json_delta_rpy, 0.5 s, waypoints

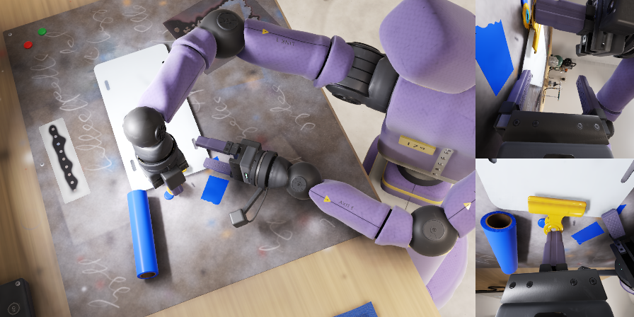R 357 -386 30, 6 17 -98, -87 49 3, 0. L 283 -357 50, 7 -100 -6, 0 -6 100, 68. Camera 716 -23 1053, -39 -25 -89, -42 90 -7

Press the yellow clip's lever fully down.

{"right": {"position": {"x": -0.6, "y": 0.4, "z": -6.9}, "rotation": {"roll": 0.1, "pitch": 0.4, "yaw": 0.0}}, "left": {"position": {"x": 0.1, "y": 0.0, "z": -0.8}, "rotation": {"roll": 0.2, "pitch": 0.0, "yaw": 0.0}, "grip": 1.00}}
